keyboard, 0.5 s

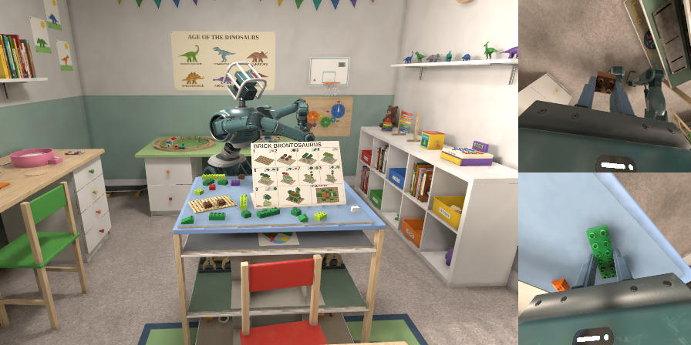R 263 546 1656, -1 100 0, 55 0 84, 30. L 286 454 2050, -1 100 0, -71 -1 -71, 30. Base. Camera 584, 0 31 95, 100 0 0

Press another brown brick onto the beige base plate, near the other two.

R> a75 r59 s2 k1 q3 x30 L> x30
